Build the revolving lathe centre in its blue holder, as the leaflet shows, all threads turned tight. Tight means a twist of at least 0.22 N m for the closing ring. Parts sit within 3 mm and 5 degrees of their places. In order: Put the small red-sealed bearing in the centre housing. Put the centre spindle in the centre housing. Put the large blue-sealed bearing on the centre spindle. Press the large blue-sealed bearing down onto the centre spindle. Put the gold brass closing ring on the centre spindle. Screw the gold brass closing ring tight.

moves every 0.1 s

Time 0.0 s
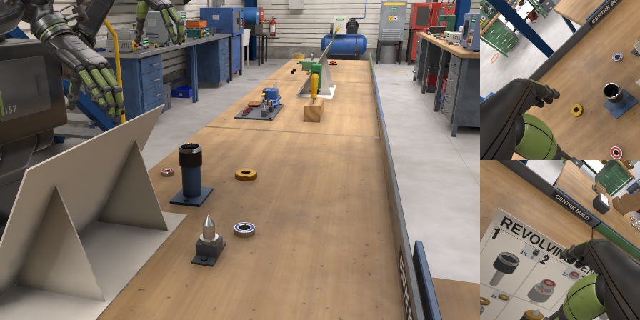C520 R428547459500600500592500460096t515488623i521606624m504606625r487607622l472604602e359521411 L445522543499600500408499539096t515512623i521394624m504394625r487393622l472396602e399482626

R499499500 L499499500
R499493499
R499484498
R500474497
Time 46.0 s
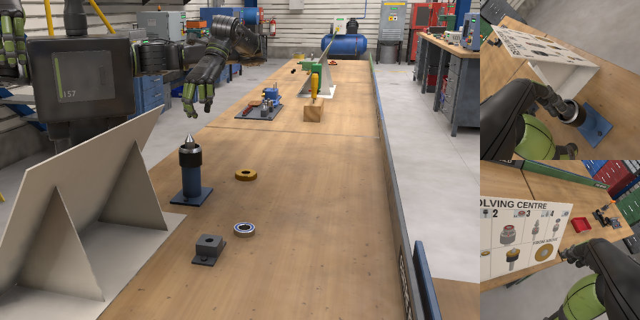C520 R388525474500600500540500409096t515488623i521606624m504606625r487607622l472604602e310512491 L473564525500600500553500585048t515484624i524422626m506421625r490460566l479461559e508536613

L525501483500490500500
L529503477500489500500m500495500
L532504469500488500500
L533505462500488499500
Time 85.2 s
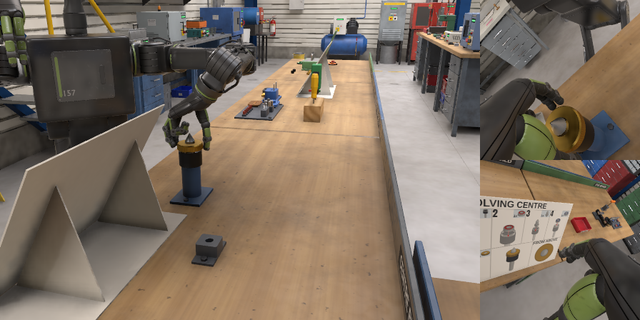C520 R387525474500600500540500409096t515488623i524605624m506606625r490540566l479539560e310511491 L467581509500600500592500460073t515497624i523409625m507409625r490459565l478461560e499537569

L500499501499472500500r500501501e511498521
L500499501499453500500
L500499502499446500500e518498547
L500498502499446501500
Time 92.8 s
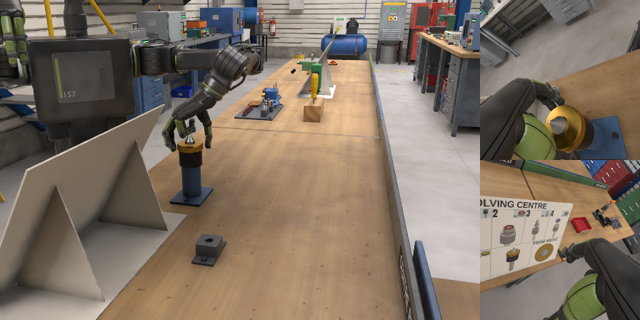C520 R388525474500600500540500409096t515488623i524605624m506606625r490540566l479539560e310512491 L467582509501600500598499521073t515497625i524409626m507409625r491459558l478459552e505538584

L499498501499447501500i500499500r500501506l501501504
L499499501499450501500t500499500i500501500
L498498500499454501500r500500504l500500502
L498498500500458501500i500501500r500500502e501489515
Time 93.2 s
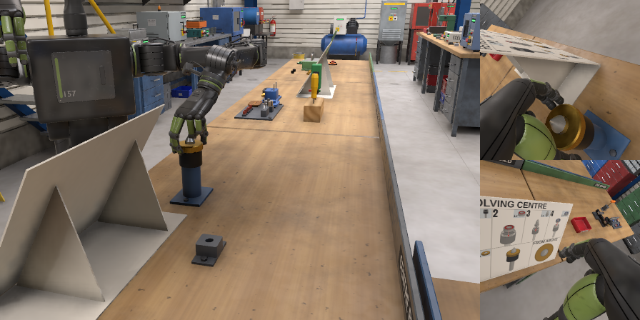C520 R387525474500600500540500408096t515488623i524605624m506606625r490540566l479539560e310512491 L467582509500600500557500582074t515498624i524409625m507409625r491460564l479461556e508536599

L498498500500459500500r500500502l500500502
L499499501500459500500
L499499501499459500500l500500502e500506492
L499499500500455500500e498514477
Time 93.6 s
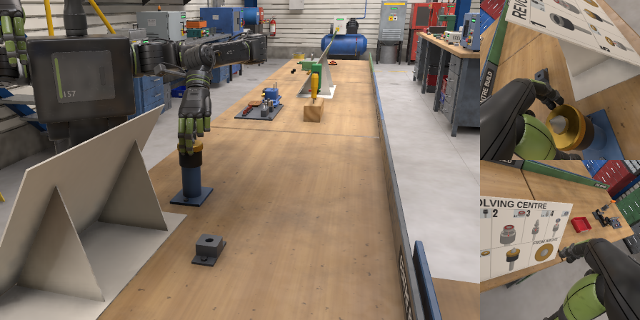C520 R387525474500600500540500409096t515488623i524605624m506606625r490540566l479539560e310512491 L467582510500600500500500600074t515498624i524409625m507409625r491460566l478461558e508534599

L499499499500450501500t500498500i500502500m500502500e495512465
L499498499500446500500t500488500i500512500m500512500
L499498500500446500500
L499498500500460499500t500494500i500502500m500503500
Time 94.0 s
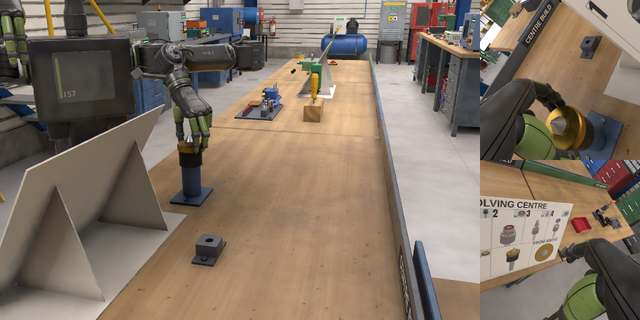C520 R388525474500600500540500409096t515488623i524605624m506606625r490540566l479539560e310512491 L467582509499600500437500578061t515492625i524416626m506415625r491460566l478461559e504536582

L499499501500480499500t502485499i499505500m500505499r499500498l501500498
Lt504472496i499511499m499511497r500500497
Lt504469495i499514499m499514497l501499497
Lt503468493i499517498m499517496r500500497
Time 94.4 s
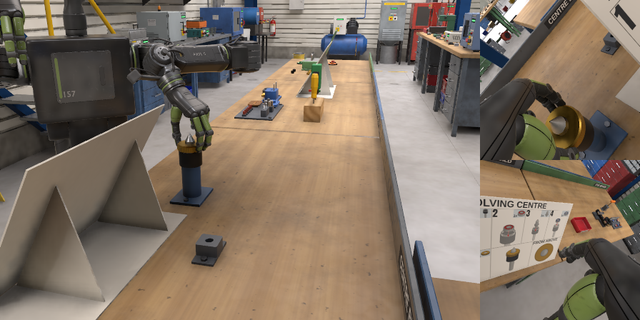C520 R387525474500600500540500409096t515488623i524605624m506606625r490540566l479539560e310512491 L467582509500600499419500558057t515488625i524417626m506416625r490460563l479460557e503536577

Lt502468493i498518497m500518496r500500497l500500498
Lm500517496l500500498
L500499501500516500500i498517498r500500497l500500498
L500499501501538500500e513500536
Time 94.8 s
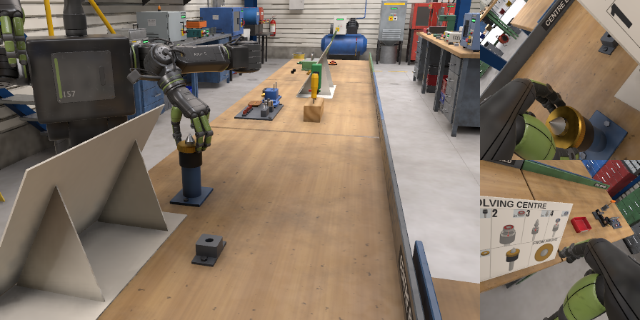C520 R387525474500600501540500409096t515488623i524605624m506606625r490540566l479539560e310512491 L467582509500600500424500565056t515489624i523418625m506418625r490460560l479460554e504536580

L500499502500551500500t502470494i499514498m500514497r500499497l500499498
L500499502500554500500t502472495i499513499m500513498l500499498
L500499501500550500500t501475496i499512499m500512498l500499498e506502534
L500499501499545500500t500476496r499499499
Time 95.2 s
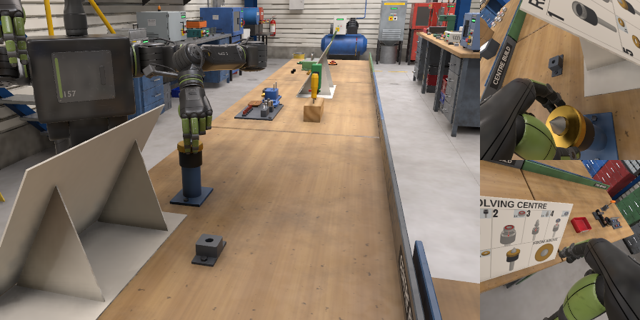C520 R388525474500600500540500409096t515488623i524605624m506606625r490540566l479539560e310512491 L467582509500600500490500599056t517489624i524417625m506417625r491459557l478459552e508537597

L499499501499543500500t499477497i499512499m500511498r499499499l500499499
L499499501500543500500
L500499501501543500500m500512498r500499499
Re501500500 L500499501500543500500t499474495i499514498m500513497r500498499e498501484
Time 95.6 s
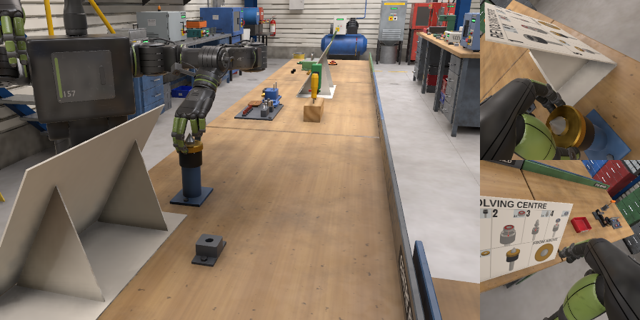C520 R387525474500600500540500408096t515488623i524605624m506606625r490540566l479539560e310512491 L467582509500600500551500586057t516489625i524417625m506417625r490458556l478458551e508539599

L499500501500545500500t499472494i499515498m500514497
L499499501501547500500t499469493i499516498m500516496
L499499501501550500500t500468493i499517498e491504459
L499499501500553500500t500469494i499516498
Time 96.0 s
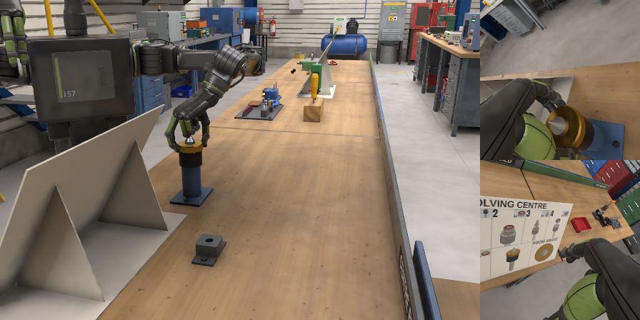C520 R387525474500600500540500409096t515488623i524605624m506606625r490540566l479539560e310511491 L467582509500600500591500541056t515489624i524418625m506417625r490457556l478458551e506541587

L499499501500555499500t500471494i499515498m500515497
L499499501500553499500t500478497i499511499m500511498e480498452
L499499501501535499500t500493500i500504500m500504500
L499499501501511499500t500501500i500499500m500499500
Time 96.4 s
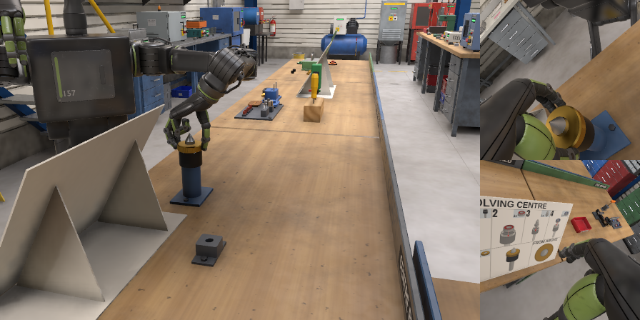C520 R387525474500600500540500409096t515488623i524605624m506606625r490540566l479539560e310511491 L467582509499600499593501464057t515490625i524418625m506417625r490457556l478458551e499541570

L499499501500481499500t500503500i500496500m500497500
L500499501500457499500t500504500i500494500m500495500
L500499502500446500500t500508500i499490500m500491500r500502503l501502503e519499545
L500499502499444500500t500506500i500495500m500495500r500501503l500501503
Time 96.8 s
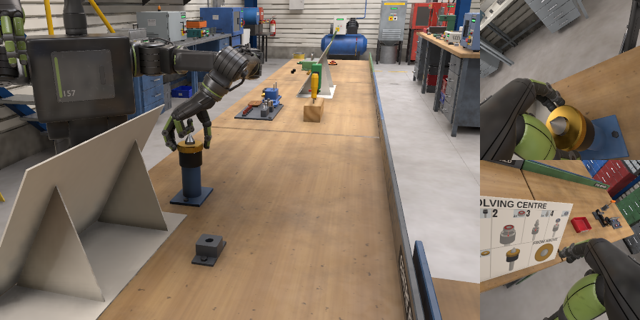C520 R387525474500600500540500409096t515488623i524605624m506606625r490540566l479539560e310511491 L467582509500600500599500513068t515495625i524411625m506412625r490457556l478458551e504541582

L499499501499446500500t500503500r500502507l500501504
L499498501499449501500i500501500r500501503l500501502e507492536
L499498500499453501500t500499500r500500502l501503504
L498499501499456501500r500500502l501502503
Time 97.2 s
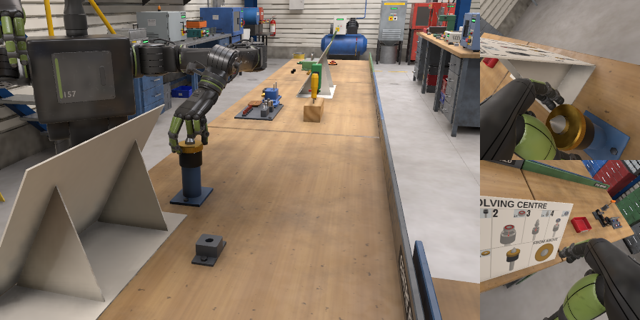C520 R388525474500600500540500408096t515488623i524605624m506606625r490540566l479539560e310512491 L468582509500600500569500573074t515498625i524409625m506409625r490459562l478460555e508538598

L498498501499458501500l501501503
L498499501500459501500r500500502
L499499500500459500500r500500502
L499499500500457500500l500499501e498507482
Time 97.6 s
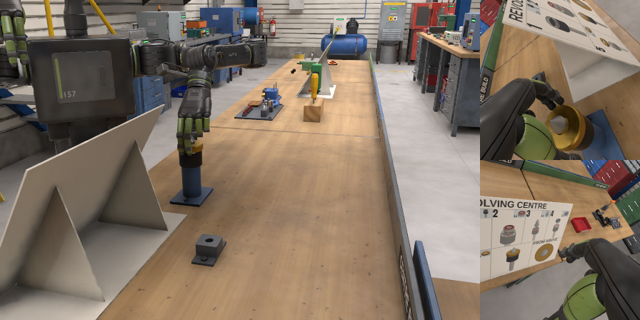C520 R388525474500600500540500409096t515488623i524605624m506606625r490540566l479539560e310512491 L467582510500600500506500600073t515497625i524409625m506409625r490459564l479462559e508536600

L499498500500452500500
L499499500500448500500t500491500i500510500m500509500r500501501
L499498500500445500500t500489500i500512500m500511500r500501501
L499498500500453500500t500494500i500505500m500506500
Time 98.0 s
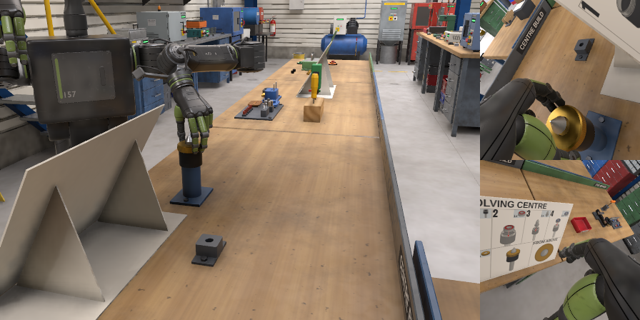C520 R388525474500600500540500409096t515488623i524605624m506606625r490540566l479539560e310512491 L467582509499600500436500577060t515491625i524416625m506416625r490460566l479461559e505537584

L499499500500472499500t500495500i499501500
L499499501500497499500t502483499i499506500m500506499r500500497l500500498
L500499502501527500500t503470495i499513499m500513497
L500499502501547500500t503470495i499513499m500514497r500500497l501500497
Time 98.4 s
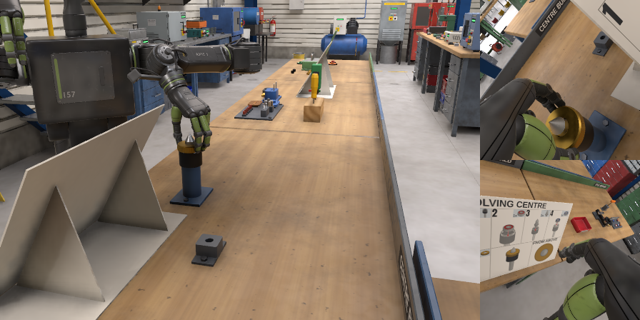C520 R387525474500600500540500409096t515488623i524605624m506606625r490540566l479539560e310512491 L467582509500600500431500573057t515489625i523417626m506417625r490460564l479461558e505538582

L500500502500553500500t502468493i499517498m500517496r500500497e511503545
L500500501500553500500i499518497m500518496r500500497l501499498
L500499501500548500500r500500497l500500498
L500499501500545500500r500500497l500500498
